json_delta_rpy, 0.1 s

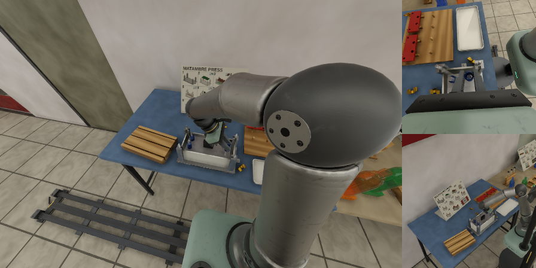R 364 126 974, -1 -61 -79, -100 2 -1, 21. Base. Head 12 50. Camera 8 166 1449, 63 14 -76, 22 -98 0

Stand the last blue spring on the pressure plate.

{"arm": {"position": {"x": -0.4, "y": -0.2, "z": -10.1}, "grip": 0.00}}
